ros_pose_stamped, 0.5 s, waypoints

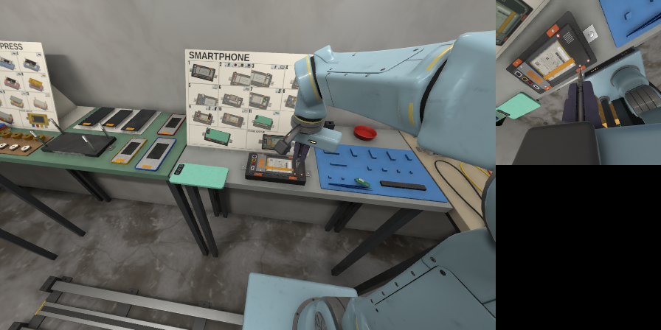R 384 116 102, 1 -1 -100, -36 -93 0, 7. Base. Head 8 46. Camera 20 196 427, 69 10 -72, 14 -99 0
pose: {position: {x: 0.3844, y: 0.1159, z: 0.1018}, orientation: {x: 0.983, y: -0.185, z: 0.005, w: 0.003}}
gripper: {position: 0.0070}
base: {forward: 0.0000, left: 0.0000, turn_left: 0.000}
head: {pan: 0.141, tilt: 0.802}

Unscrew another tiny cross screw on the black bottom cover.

pose: {position: {x: 0.3881, y: 0.1142, z: 0.1019}, orientation: {x: 0.773, y: -0.634, z: 0.003, w: 0.006}}
gripper: {position: 0.0000}
base: {forward: 0.0000, left: -0.0001, turn_left: 0.000}
